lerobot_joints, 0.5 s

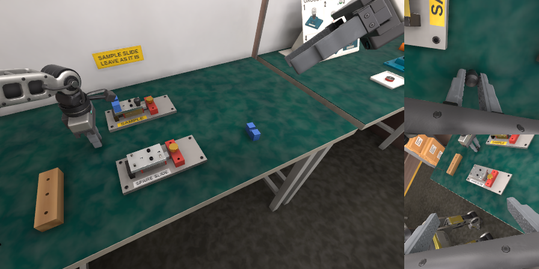R joints 64 60 -31 111 -60 89 -2, 387 -179 1152, 6 74 -67, 84 -40 -36, 110. L joints 89 38 -112 68 -82 69 -46, 543 278 843, 0 0 -100, -96 -27 0, 21. Torso joints 412. Base. Camera 120 -8 1285, 68 -7 -73, -10 -100 0
{"right_j1.pos": 64.3, "right_j2.pos": 60.1, "right_j3.pos": -30.5, "right_j4.pos": 110.8, "right_j5.pos": -60.2, "right_j6.pos": 89.0, "right_j7.pos": -1.8, "right_grip.pos": 100, "left_j1.pos": 89.1, "left_j2.pos": 37.7, "left_j3.pos": -112.2, "left_j4.pos": 67.9, "left_j5.pos": -82.0, "left_j6.pos": 68.7, "left_j7.pos": -45.6, "left_grip.pos": 19, "t1.pos": 411.6, "forward.pos": 0.0, "left.pos": 0.0, "turn_left.pos": 0.0}

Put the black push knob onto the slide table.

{"right_j1.pos": 64.3, "right_j2.pos": 60.1, "right_j3.pos": -30.6, "right_j4.pos": 110.7, "right_j5.pos": -60.3, "right_j6.pos": 89.0, "right_j7.pos": -1.8, "right_grip.pos": 100, "left_j1.pos": 97.9, "left_j2.pos": 39.7, "left_j3.pos": -110.9, "left_j4.pos": 78.8, "left_j5.pos": -80.8, "left_j6.pos": 75.5, "left_j7.pos": -11.9, "left_grip.pos": 0, "t1.pos": 411.5, "forward.pos": -0.2, "left.pos": 0.0, "turn_left.pos": 0.0}
